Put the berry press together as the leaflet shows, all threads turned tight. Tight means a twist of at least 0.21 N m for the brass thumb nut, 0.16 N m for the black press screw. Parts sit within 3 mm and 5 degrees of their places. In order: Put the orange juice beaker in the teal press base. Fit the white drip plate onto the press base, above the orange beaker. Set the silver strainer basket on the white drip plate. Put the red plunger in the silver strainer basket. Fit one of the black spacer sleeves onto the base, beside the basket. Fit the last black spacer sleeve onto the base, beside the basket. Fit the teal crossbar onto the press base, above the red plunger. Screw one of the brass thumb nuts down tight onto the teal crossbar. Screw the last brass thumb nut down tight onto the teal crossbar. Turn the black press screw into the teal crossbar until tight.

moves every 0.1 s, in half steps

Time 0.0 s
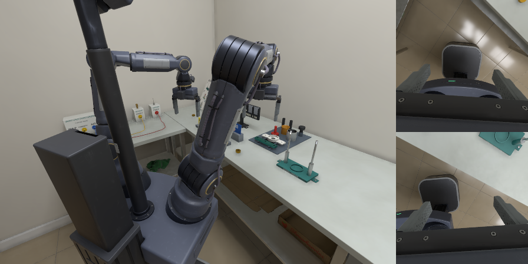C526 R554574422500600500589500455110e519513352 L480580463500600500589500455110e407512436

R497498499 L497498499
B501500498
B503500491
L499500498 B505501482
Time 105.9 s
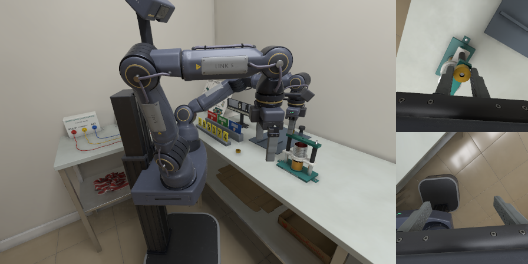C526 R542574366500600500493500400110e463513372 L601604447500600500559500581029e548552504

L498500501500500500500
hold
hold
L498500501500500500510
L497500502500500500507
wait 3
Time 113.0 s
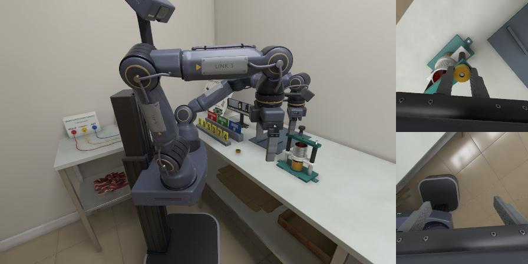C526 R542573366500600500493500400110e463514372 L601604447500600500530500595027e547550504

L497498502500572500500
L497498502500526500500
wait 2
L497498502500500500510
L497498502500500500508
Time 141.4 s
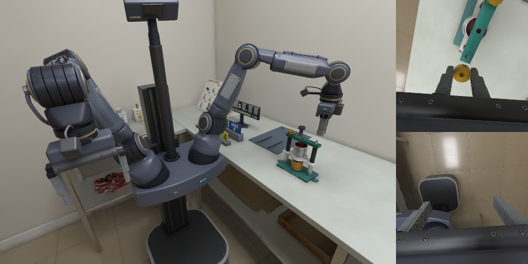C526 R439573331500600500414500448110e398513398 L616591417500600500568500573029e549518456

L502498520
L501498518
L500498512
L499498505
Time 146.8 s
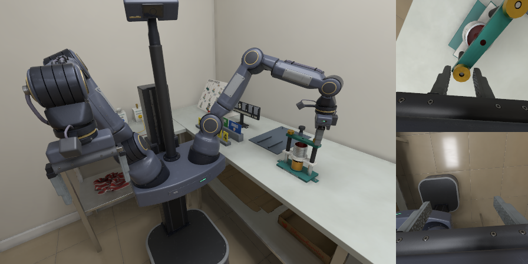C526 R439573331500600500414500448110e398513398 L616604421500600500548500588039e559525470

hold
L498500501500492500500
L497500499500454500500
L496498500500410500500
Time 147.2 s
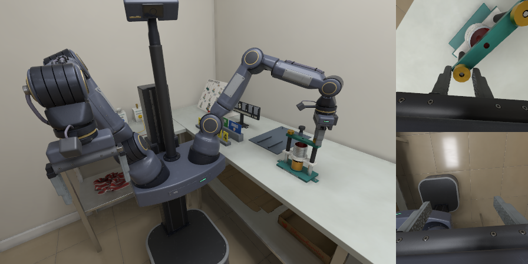C526 R439573331500600500414500448110e398513398 L616604421500600500527500596036e559524470

L497498502500388500500
L498498501500384500500
L498498501502384499500
L498498501502384499500
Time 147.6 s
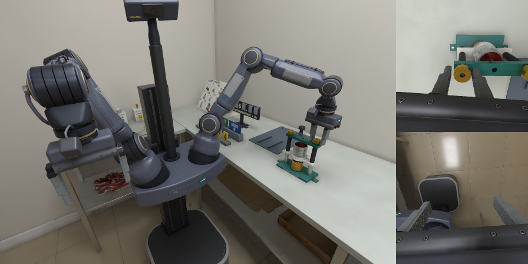C526 R439573331500600500414500448110e398513398 L616604421500600500447500585036e557523468

L497498502500382500500
L497498502500382500500
L499498503500382500500
L498498501500382500500e498500497
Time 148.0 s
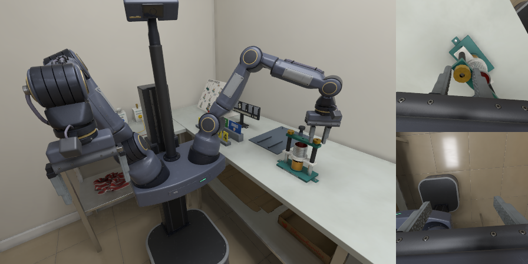C526 R439573331500600500414500448110e398513398 L616604421500600500401500517036e556522466

L498498501500384500500
L499498503500382500500
L498498501500382500500
L498498501500382500500
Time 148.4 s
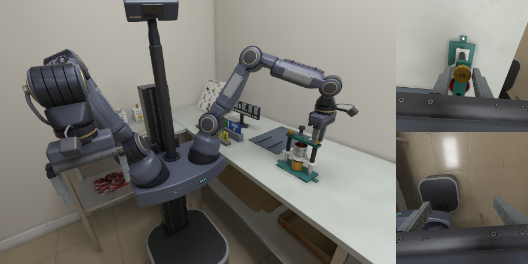C526 R439573331500600500414500448110e398513398 L616604421500600500422500437036e555522465

L498498501500384500500
L498498501502382499500
L498498501500384500500
L498500501500384500500
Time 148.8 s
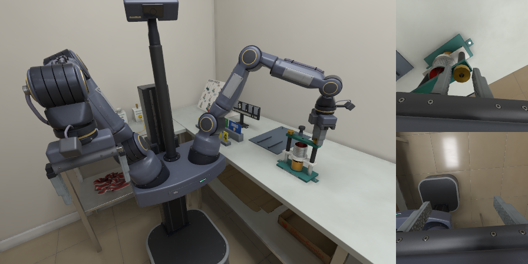C526 R439573331500600500414500448110e398513398 L616604421500600500496500400036e554521462

L499500503500384500500
L498498501500384500500
L498498501500384500500
L497498502500384500500
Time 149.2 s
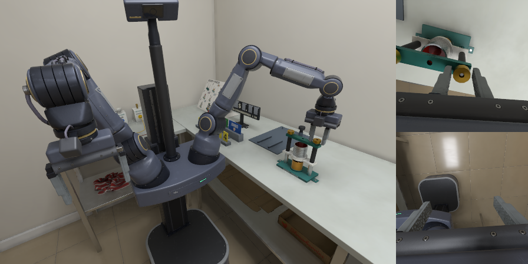C526 R439573331500600500414500448110e398513398 L616604421500600500572500431036e553520460

L498498501500382500500
L498498501500384500500
L498498501500382500500
L498498501502390499488e498498497
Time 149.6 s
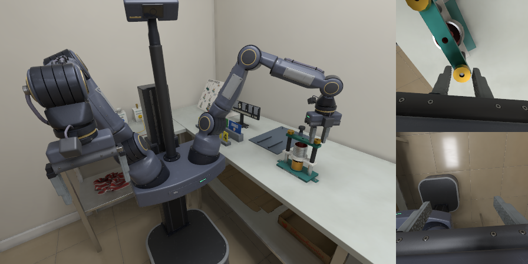C526 R439573331500600500414500448110e398513398 L616604421500600500600500507036e552520458

L499498503502430499500
L499500503499472498500
hold
hold
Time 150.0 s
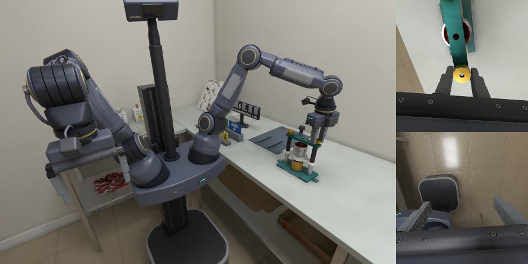C526 R439573331500600500414500448110e398513398 L616604421500600500596500528029e552520458

hold
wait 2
L498498501500548500500
L498498501500594500500
L498498501500616500500
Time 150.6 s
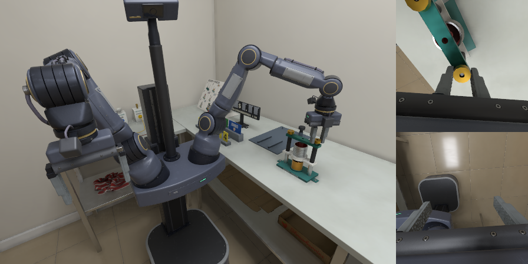C526 R439573331500600500414500448110e398513398 L616604421500600500600500497029e552520459

L498498501500618500500
L498498501500616500500
L498498501500618500500
L498498501500618500500
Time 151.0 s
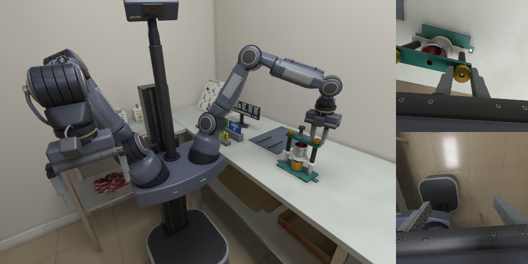C526 R439573331500600500414500448110e398513398 L616604421500600500554500416029e553520461

L498498501500620500500
L498498501500616500500
L498498501500616500500
L498498501500620500500
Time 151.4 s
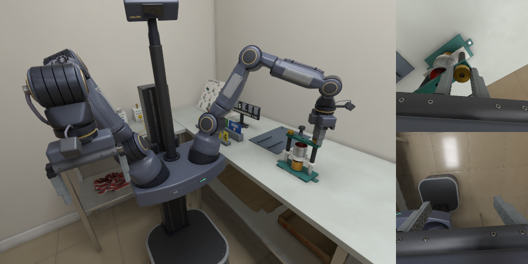C526 R439573331500600500414500448110e398513398 L616604421500600500483500401029e554521463

L498498501500616500500
L498498501500618500500
L498498501500618500500
L498498501500620500500
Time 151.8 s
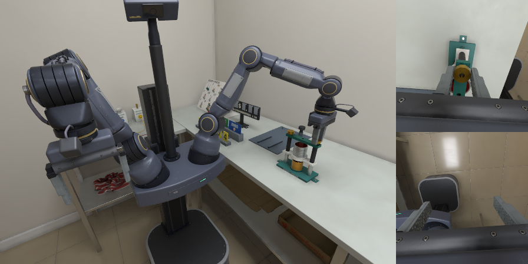C526 R439573331500600500414500448110e398513398 L616604421500600500410500456029e555522464

L498498501500618500500
L498498501500618500500
L498498501500616500500
L498498501500616500500
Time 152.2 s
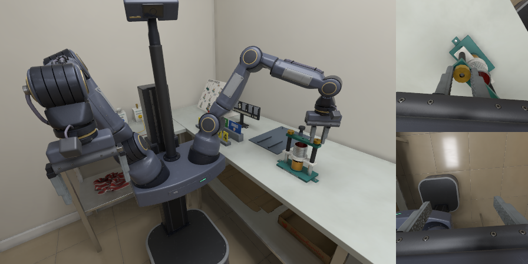C526 R439573331500600500414500448110e398513398 L616604421500600500408500538029e556522466

L498498501500618500500
L498498501500618500500
L498498501500620500500e510508513
L498498501500616500500
